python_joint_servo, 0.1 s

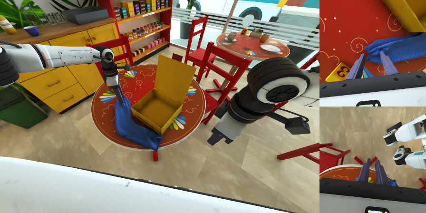R joints 86 46 -81 132 92 -96 33, 322 -155 878, 0 0 -100, -80 61 0, 17. L joints 95 41 -115 71 -76 73 -40, 544 318 777, -5 -2 -100, -91 -40 6, 51. Torso joints 291. Base. Head 9 52. Camera 145 13 1253, 61 10 -78, 16 -99 0
right.servo_j([1.503, 0.805, -1.414, 2.297, 1.611, -1.683, 0.571])
right.gripper.move(0.017)
left.servo_j([1.660, 0.724, -2.006, 1.236, -1.334, 1.279, -0.706])
left.gripper.move(0.051)
torso.move(0.291)
base.move(0.000, 0.000, 0.000)
head.move(0.165, 0.901)

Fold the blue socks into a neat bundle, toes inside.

left.servo_j([1.633, 0.717, -2.008, 1.225, -1.344, 1.254, -0.708])
head.move(0.163, 0.900)
